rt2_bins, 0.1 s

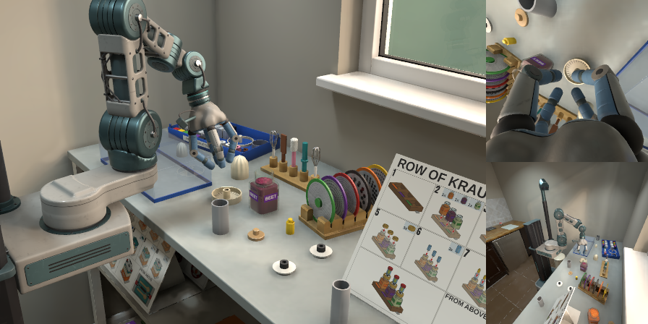R 470 18 122, 13 -32 -94, 41 88 -24, 32, tips 0 -25 157, 25 0 157, 0 25 157, -25 0 157. Base. Camera -302 -1128 701, 55 74 -39, 80 -60 -1

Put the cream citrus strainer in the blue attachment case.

0 132 128 117 128 128 128 204 128 128 128 128 128 128 128 128 128 128 128 128 128 128 128
